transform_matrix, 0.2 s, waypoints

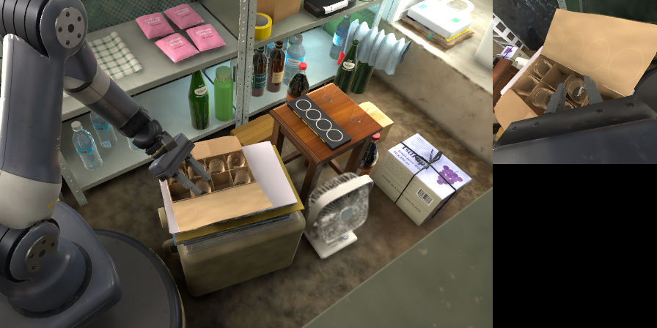R 438 -8 515, 31 -71 -63, -92 -40 0, 37. Base. Camera 149 -454 1298, 42 43 -80, 75 -65 5
matrix: 0.253 -0.916 0.310 0.438 -0.575 -0.400 -0.713 -0.008 0.778 0.002 -0.629 0.515; gripper: 0.037
base: 0.000 0.000 0.000

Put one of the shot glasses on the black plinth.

matrix: 0.256 -0.916 0.307 0.437 -0.581 -0.400 -0.708 -0.008 0.772 0.003 -0.635 0.570; gripper: 0.033
